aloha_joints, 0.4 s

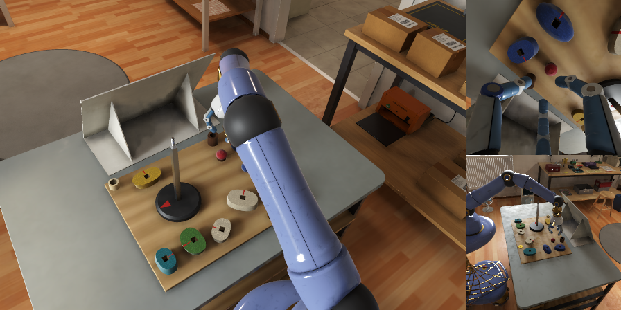R joints 15 53 -36 68 34 63 -143, 561 -339 120, 9 -4 -100, 0 100 -4, 45, tips 0 -30 146, 27 15 146, -26 15 146. Torso joints 502. Base. Camera 115 278 861, 37 -56 -74, -79 -61 6
[0.269, 0.920, -0.630, 1.194, 0.586, 1.102, -2.494, 0.32, 0.000, -0.030, 0.146, 0.027, 0.015, 0.146, -0.026, 0.015, 0.146, 0.502, 0.000, 0.000, 0.000]

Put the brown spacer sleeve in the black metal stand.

[0.366, 1.167, -0.603, 0.822, 0.643, 1.158, -2.406, 0.32, 0.000, -0.030, 0.146, 0.026, 0.015, 0.147, -0.027, 0.015, 0.147, 0.503, 0.000, 0.000, 0.000]
